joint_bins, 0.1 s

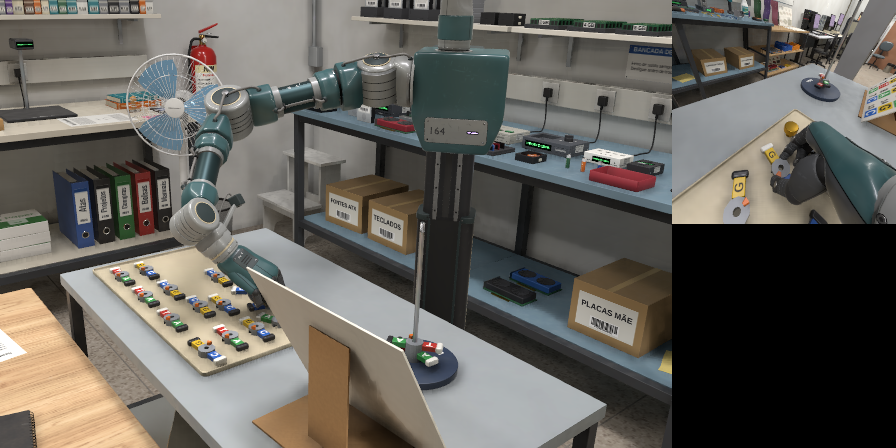R joints 68 64 -97 74 134 -70 -73, 437 -298 871, -40 11 -91, 28 96 0, 13, tips 15 26 124, 15 64 125, 7 43 71, -10 40 62, -21 39 56. Torso joints 763. Base. Camera 1581 106 1457, -92 -22 -33, -24 97 2

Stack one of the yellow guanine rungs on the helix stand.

133 131 130 134 126 125 136 0 128 128 128 128 128 128 128 128 128 128 128 128 128 128 128 128 128 128 128
